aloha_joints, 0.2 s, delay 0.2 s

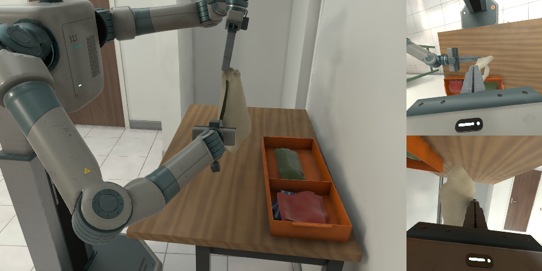R joints 45 33 -67 105 111 -31 -60, 530 93 163, 1 98 -21, -100 1 0, 2. L joints 93 33 -70 103 -71 101 -102, 547 111 364, -14 -21 -97, -8 98 -20, 2. Torso joints 774. Base. Camera 615 -899 625, -12 88 -45, 99 14 -1
[1.615, 0.584, -1.223, 1.793, -1.246, 1.766, -1.779, 0.02, 0.789, 0.576, -1.172, 1.832, 1.943, -0.544, -1.040, 0.01, 0.774, 0.000, 0.000, 0.000]

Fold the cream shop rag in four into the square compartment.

[1.619, 0.598, -1.228, 1.801, -1.252, 1.761, -1.726, 0.00, 0.821, 0.583, -1.197, 1.840, 1.913, -0.539, -0.996, 0.00, 0.774, 0.000, 0.000, 0.000]
